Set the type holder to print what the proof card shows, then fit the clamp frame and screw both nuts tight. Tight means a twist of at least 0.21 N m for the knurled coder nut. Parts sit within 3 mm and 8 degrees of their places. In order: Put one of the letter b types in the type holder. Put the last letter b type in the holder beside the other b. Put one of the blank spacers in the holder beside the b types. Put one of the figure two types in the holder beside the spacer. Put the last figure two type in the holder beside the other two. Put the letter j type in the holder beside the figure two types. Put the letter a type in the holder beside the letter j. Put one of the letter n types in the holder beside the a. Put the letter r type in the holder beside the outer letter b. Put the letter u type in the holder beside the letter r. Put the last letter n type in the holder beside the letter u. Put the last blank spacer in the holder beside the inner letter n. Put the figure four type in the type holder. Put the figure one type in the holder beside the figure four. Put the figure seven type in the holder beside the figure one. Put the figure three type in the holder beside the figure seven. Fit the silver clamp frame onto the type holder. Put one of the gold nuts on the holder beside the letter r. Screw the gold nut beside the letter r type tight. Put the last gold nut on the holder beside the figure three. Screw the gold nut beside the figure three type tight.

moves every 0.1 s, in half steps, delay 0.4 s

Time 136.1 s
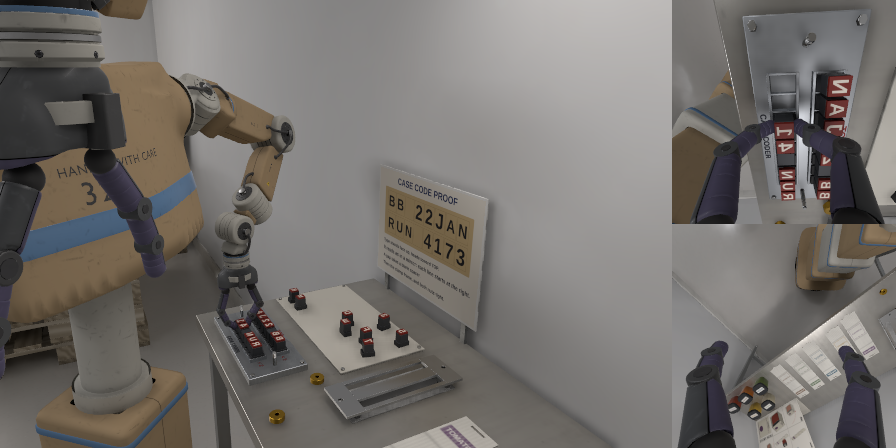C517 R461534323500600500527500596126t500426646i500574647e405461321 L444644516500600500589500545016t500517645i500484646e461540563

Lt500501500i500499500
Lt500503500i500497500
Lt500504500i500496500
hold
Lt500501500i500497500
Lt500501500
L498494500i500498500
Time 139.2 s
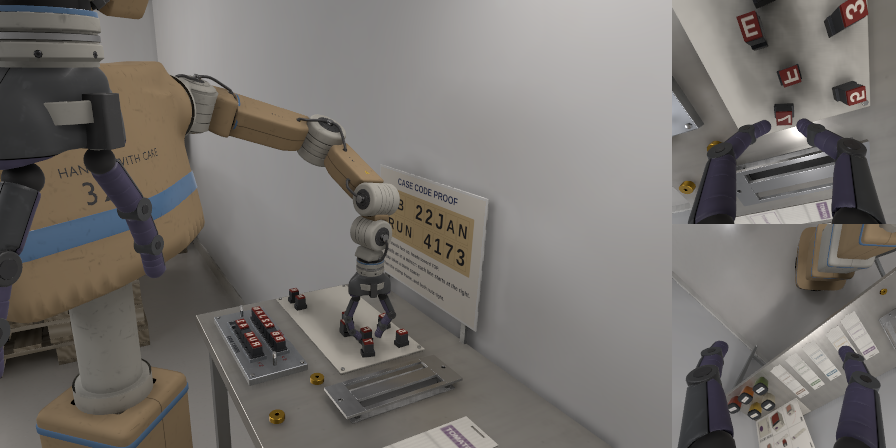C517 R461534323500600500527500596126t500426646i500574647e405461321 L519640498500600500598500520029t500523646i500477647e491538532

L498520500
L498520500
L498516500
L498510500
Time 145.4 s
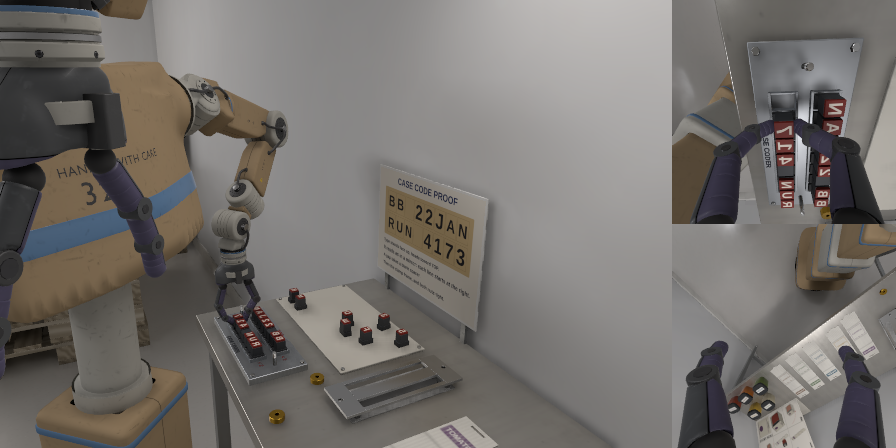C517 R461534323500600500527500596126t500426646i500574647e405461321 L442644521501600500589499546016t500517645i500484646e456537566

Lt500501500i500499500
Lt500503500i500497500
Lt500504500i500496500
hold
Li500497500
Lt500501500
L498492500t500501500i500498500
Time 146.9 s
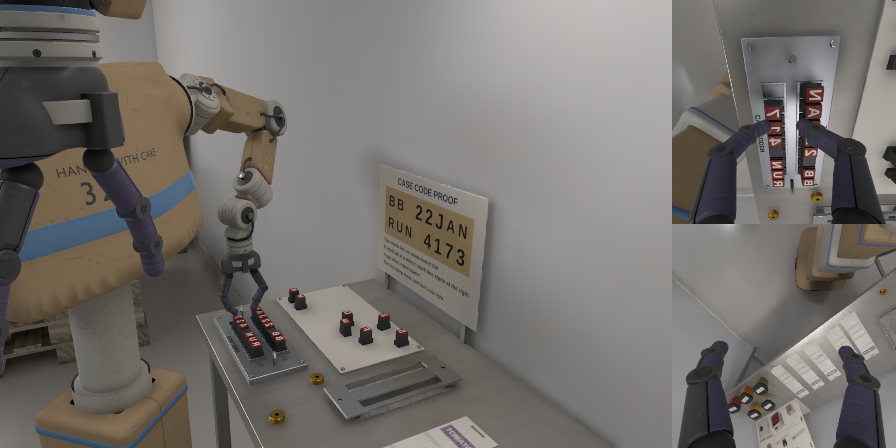C517 R460534323500600500527500596126t500426646i500574647e405461321 L452636521501600499588499547029t500523646i500477647e456530567

L612496509500494500500e540504474
L612496509500494500500
L611496507502492500500
L609498507502492500500
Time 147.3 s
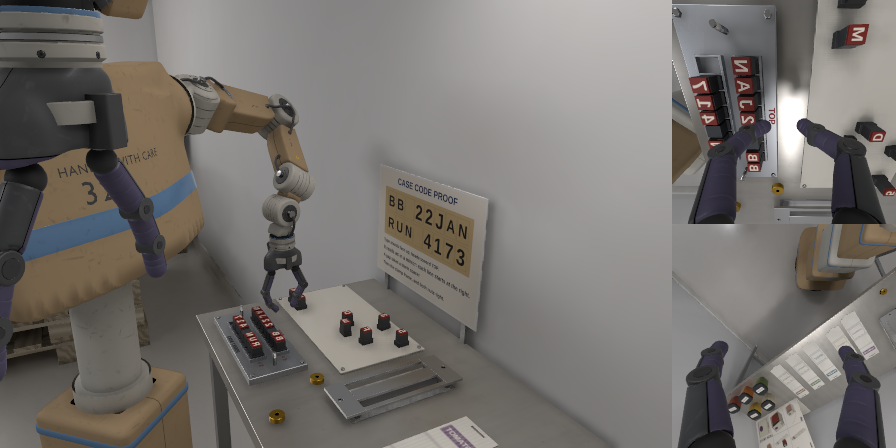C517 R461534323500600500527500596126t500426646i500574647e405461321 L476636524500600500586499551029t500523646i500477647e464529564

L607498507500494500500
L605496508500494498500
L599496507502494498500
L589500507
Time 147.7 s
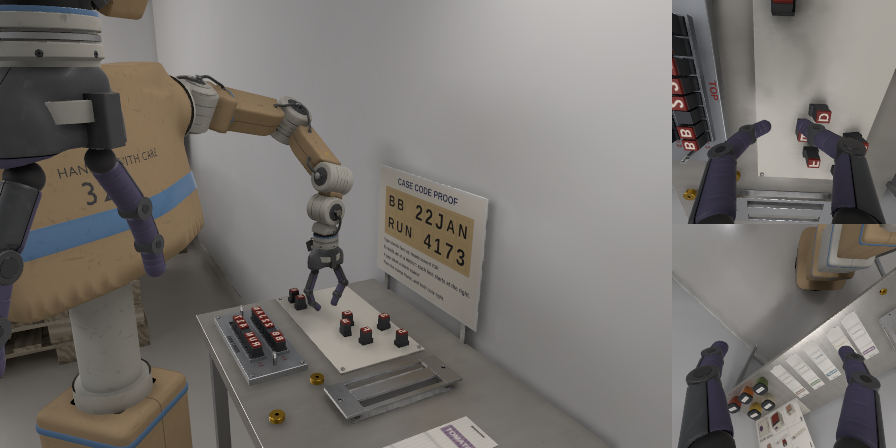C517 R461534323500600500527500596126t500426646i500574647e405461321 L501636526500600500583500556029t500523646i500477647e473531557

L572508504502498498500
L550514504502498498500
L527518503
L508516500
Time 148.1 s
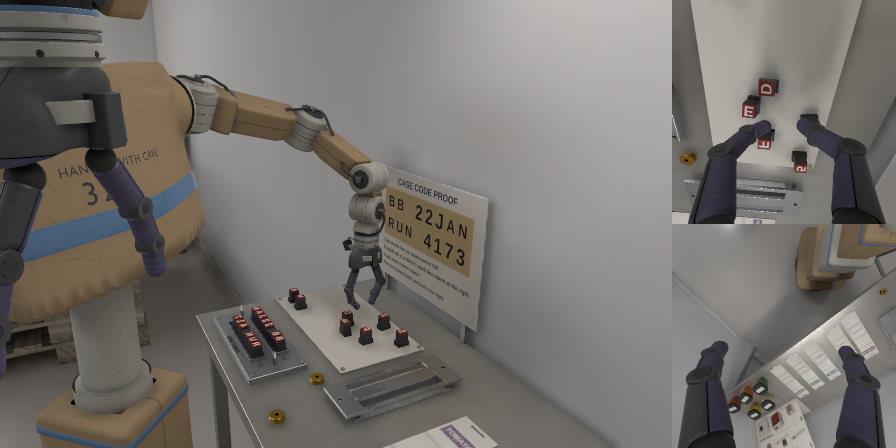C517 R461534323500600500527500596126t500426646i500574647e405461321 L523636528499600499581501559029t500523646i500477647e484534546

L498508500
hold
hold
hold
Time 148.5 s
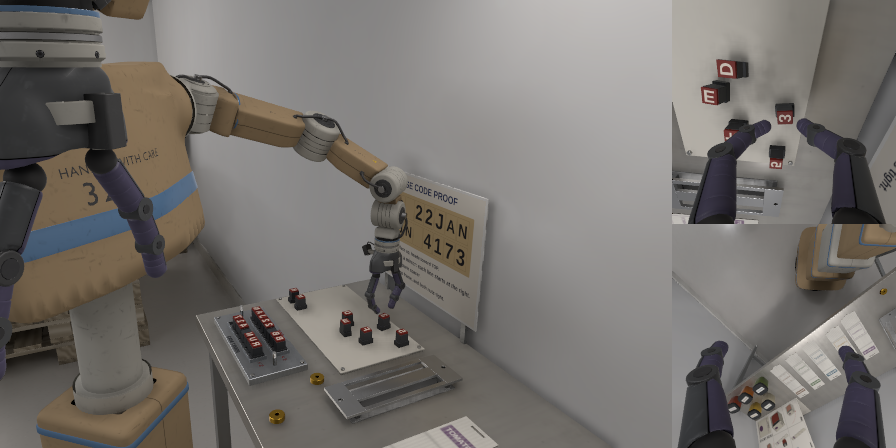C517 R461534323500600500527500596126t500426646i500574647e405461321 L531640529500600500580501559029t500523646i500477647e488537538

L498506500
L496516501
L496520499
L496520501
L498514500
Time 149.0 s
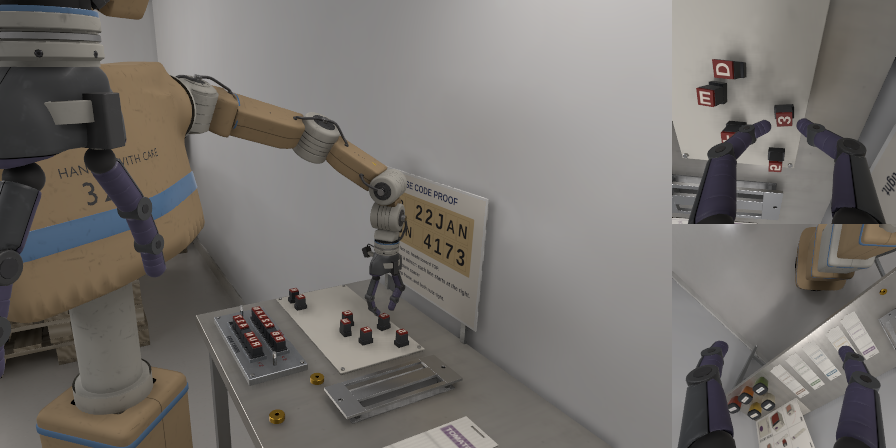C517 R461534323500600500527500596126t500426646i500574647e405461321 L531640529500600500580500559029t500523646i500477647e488538538

L498508498
hold
L496498499
hold
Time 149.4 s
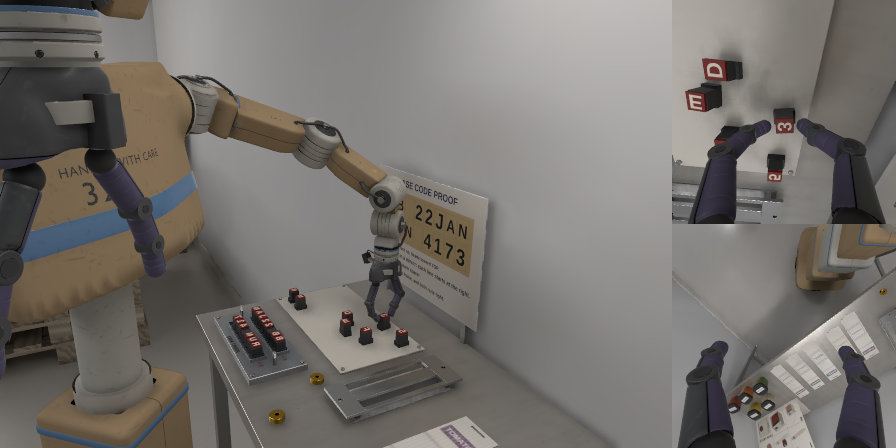C517 R461534323500600500527500596126t500426646i500574647e405461321 L531646529500600500580500559029t500523646i500477647e488541535

hold
Lt500496500i500505500
hold
Lt500496500i500505500
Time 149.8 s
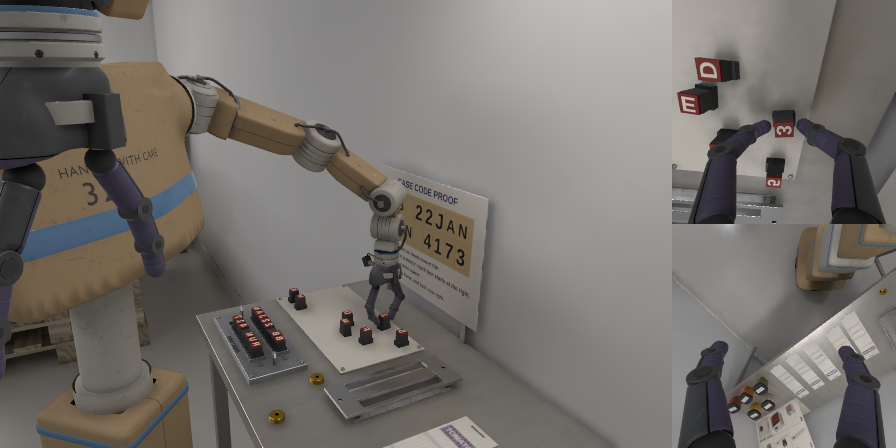C517 R461534323500600500527500596126t500426646i500574647e405461321 L531647529500600500580500559029t500523646i500477647e488542535

Lt500496500i500505500
Lt500496500i500505500
Lt500498499i500504498
Lt500494497i500511495
Lt500489495i500518492
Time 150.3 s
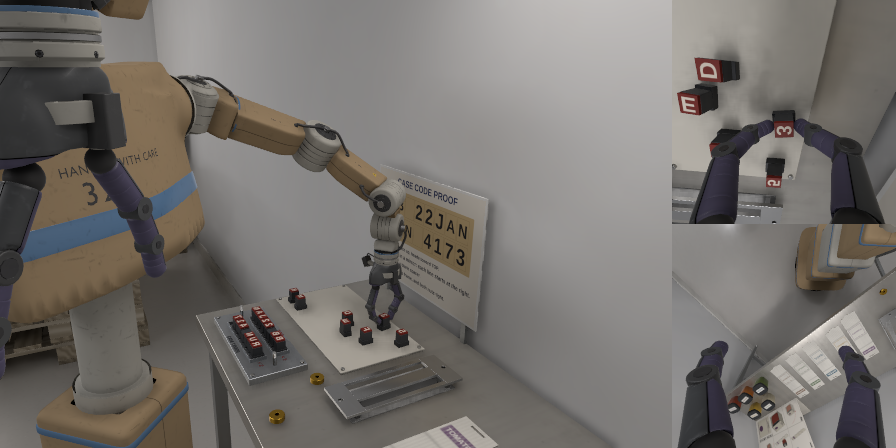C517 R461534323500600500527500596126t500426646i500574647e405461321 L531647529500600500580500559020t500519646i500482647e488542535

L498494500t500487495i500518492
L496478501i500518493
L494458499
L487436498
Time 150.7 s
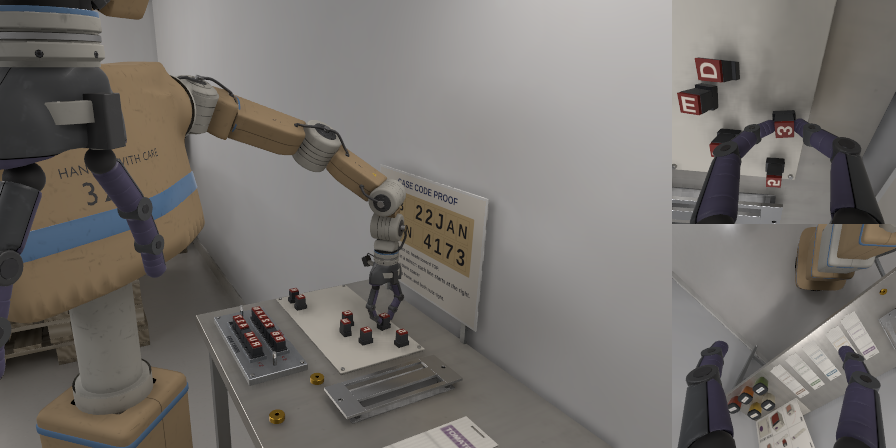C517 R461534323500600500527500596126t500426646i500574647e405461321 L531647529500600500580500559017t500518646i500484646e488542535

L475424499500502500500e488448545
L441442499
L408468498500504502500
L392486499498506502500
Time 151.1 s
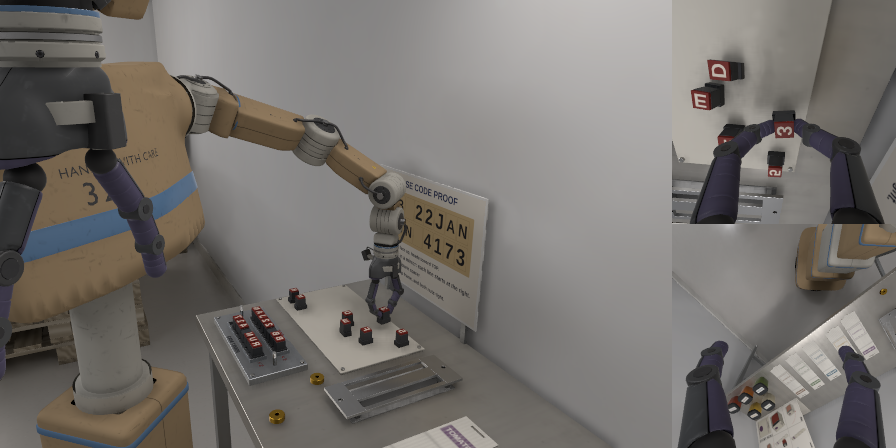C517 R461534323500600500527500596126t500426646i500574647e405461321 L530639529501600500580499559016t500517645i500484646e487536540

L388494500498506502500
L387498498498504500500
L387498498498506500500
L387498498500506502500
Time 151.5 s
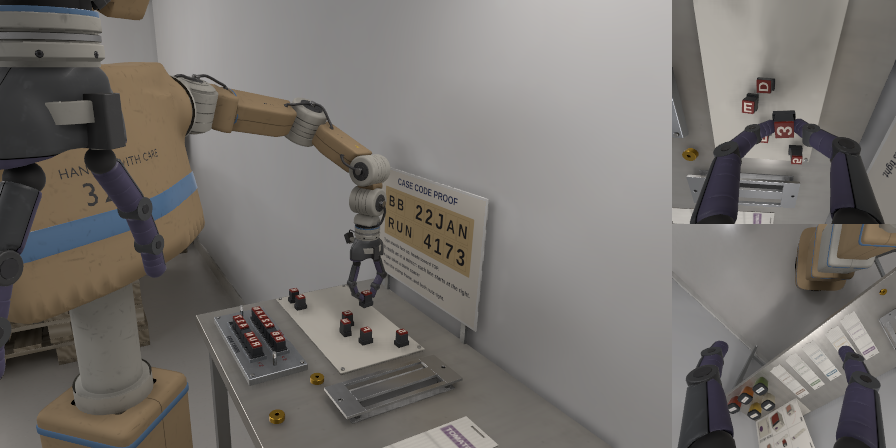C517 R461534323500600500527500596126t500426646i500574647e405461321 L517631528501600501582499557016t500517645i500484646e481530551

L387498498500506502500
L391498497498506502500
L389498497498506502500
L389498497498506500500
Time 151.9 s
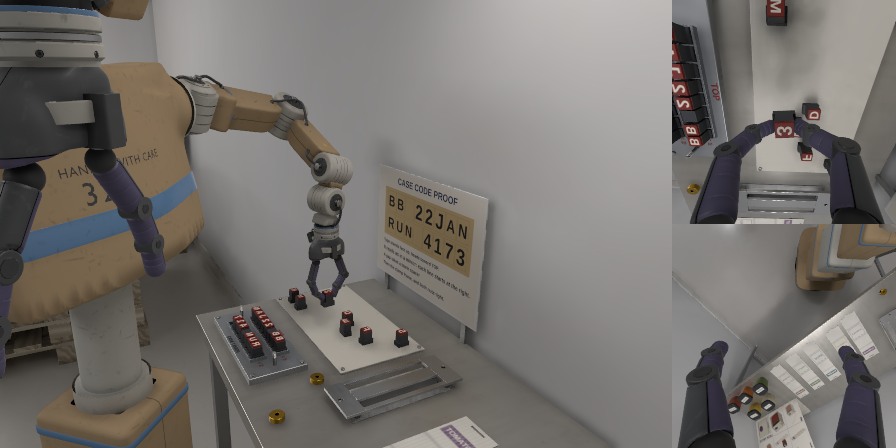C517 R461534323500600500527500596126t500426646i500574647e405461321 L490631528501600501585499553016t500517645i500484646e466527563

L390498499500506500500
L389498497500506500500
L391502497498506500500
L404510497
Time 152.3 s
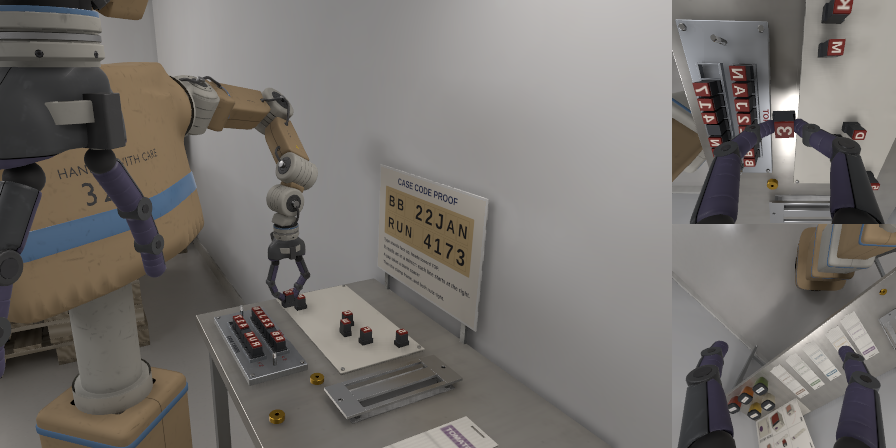C517 R461534323500600500527500596126t500426646i500574647e405461321 L469631527500600500587499550016t500517645i500484646e459526567

L424518499498502500500
L457532500500502500500
L490540502
L502532500
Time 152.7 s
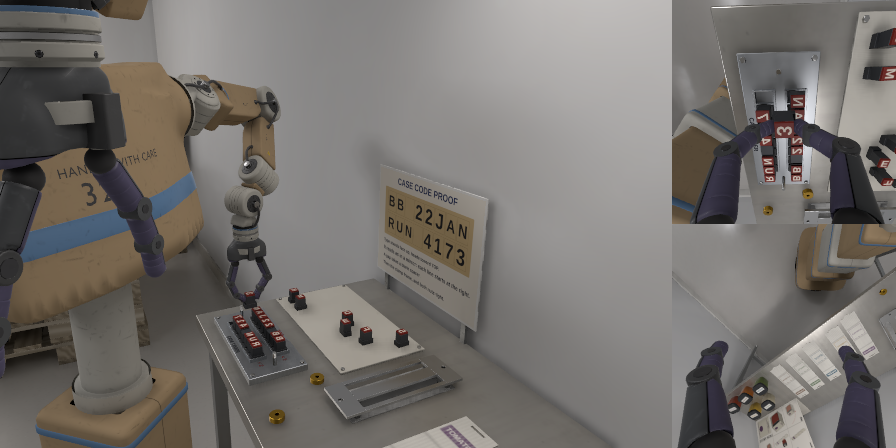C517 R461534323500600500527500596126t500426646i500574647e405461321 L444632526500600500589499546016t500517645i500484646e450524571

L502520500
L500508500
L498502498
hold
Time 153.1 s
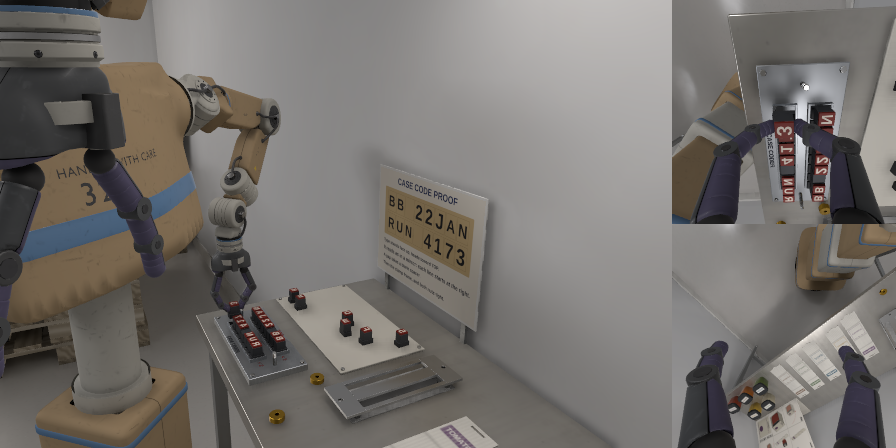C517 R461535323500600500527500596126t500426646i500574647e405461321 L439639526500600501589499546016t500517645i500484646e452529570

hold
hold
hold
L498500500500498498500
